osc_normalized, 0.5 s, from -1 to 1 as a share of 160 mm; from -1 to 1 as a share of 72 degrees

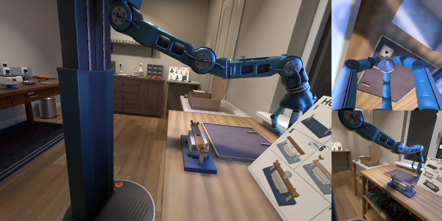R 729 41 109, 0 1 -100, -96 -28 0, 35, tips 0 -27 152, 22 13 152, -22 13 151. Base. Camera 463 -604 309, -28 92 -29, 94 32 9

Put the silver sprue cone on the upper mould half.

[-0.002, -0.001, 0.056, 0.000, 0.000, 0.000, 0.73, 0.000, 0.000, 0.000, 0.000, 0.000, 0.000, 0.000, 0.000, 0.000, 0.000, 0.000, 0.000]
